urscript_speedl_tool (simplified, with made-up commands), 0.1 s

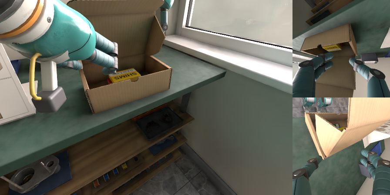R -14 83 453, -51 79 -33, -79 -58 -17, 98, tips 0 -57 146, 12 58 147, -12 57 147. L -108 104 236, -4 65 76, -100 0 -5, 40, tips 0 29 146, 12 -28 147, -12 -28 147. Base. Head -27 38. Camera 1034, 0 62 79, 100 0 0

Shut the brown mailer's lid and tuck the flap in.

right: speedl(in_tool([0.075, 0.005, 0.014, 0.33, 0.18, 0.35]), a=5)
right: rq_move(49)
right: set_thumb([0.000, -0.039, -0.008])
right: set_index([0.000, 0.028, -0.011])
right: set_middle([0.000, 0.028, -0.011])
left: speedl(in_tool([-0.008, 0.236, -0.021, 0.28, -0.02, 0.18]), a=5)
left: rq_move(175)
left: set_thumb([0.000, 0.000, 0.000])
left: set_index([0.000, 0.000, 0.000])
left: set_middle([0.000, 0.000, 0.000])
set_base([0.000, 0.000, 0.00])
set_head([0.00, 0.00])
